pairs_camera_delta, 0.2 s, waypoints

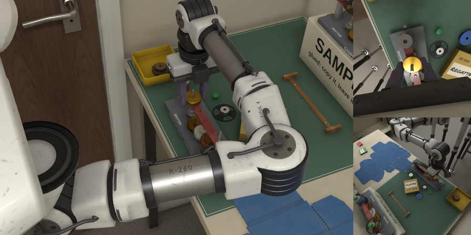R 37 -50 1174, 0 68 73, 93 -27 25, 39. Base. Camera 908, 1 -68 -74

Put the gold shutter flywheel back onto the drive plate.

position x=+0 y=+1 z=+0 grip=+12 | base forward=+0 left=+0 turn_left=+0.0
